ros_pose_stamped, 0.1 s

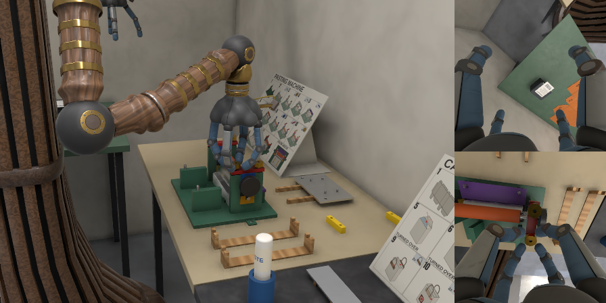R 421 -293 159, 0 -2 -100, -62 -78 1, 36, tips 0 -28 179, 28 0 179, 0 28 179, -28 0 179. L 204 660 383, 0 0 -100, 0 -100 0, 195, tips 0 110 179, 110 0 179, 0 -110 179, -110 0 179. Base. Camera 51 -1338 605, 30 89 -35, 95 -31 2
right_pose: {position: {x: 0.4212, y: -0.2928, z: 0.1591}, orientation: {x: 0.944, y: -0.330, z: 0.003, w: 0.007}}
right_gripper: {position: 0.0357}
right_thumb: {thumb_x: 0.0000, thumb_y: -0.0276, thumb_z: 0.1789}
right_index: {index_x: 0.0279, index_y: -0.0003, index_z: 0.1787}
right_middle: {middle_x: -0.0001, middle_y: 0.0277, middle_z: 0.1786}
right_ring: {ring_x: -0.0276, ring_y: 0.0002, ring_z: 0.1789}
left_pose: {position: {x: 0.2040, y: 0.6604, z: 0.3825}, orientation: {x: 1.000, y: 0.000, z: -0.001, w: 0.001}}
left_gripper: {position: 0.1954}
left_thumb: {thumb_x: 0.0000, thumb_y: 0.1097, thumb_z: 0.1789}
left_index: {index_x: 0.1097, index_y: 0.0000, index_z: 0.1789}
left_middle: {middle_x: 0.0000, middle_y: -0.1098, middle_z: 0.1788}
left_ring: {ring_x: -0.1098, ring_y: 0.0000, ring_z: 0.1788}
base: {forward: 0.0000, left: 0.0000, turn_left: 0.000}

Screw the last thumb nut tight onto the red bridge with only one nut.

right_pose: {position: {x: 0.4214, y: -0.2925, z: 0.1589}, orientation: {x: 0.971, y: -0.238, z: 0.003, w: 0.008}}
right_gripper: {position: 0.0361}
right_thumb: {thumb_x: 0.0000, thumb_y: -0.0273, thumb_z: 0.1789}
right_index: {index_x: 0.0279, index_y: -0.0003, index_z: 0.1786}
right_middle: {middle_x: 0.0000, middle_y: 0.0283, middle_z: 0.1783}
right_ring: {ring_x: -0.0280, ring_y: 0.0004, ring_z: 0.1790}
left_pose: {position: {x: 0.2039, y: 0.6605, z: 0.3826}, orientation: {x: 1.000, y: 0.000, z: -0.001, w: 0.001}}
base: {forward: -0.0002, left: -0.0001, turn_left: 0.000}
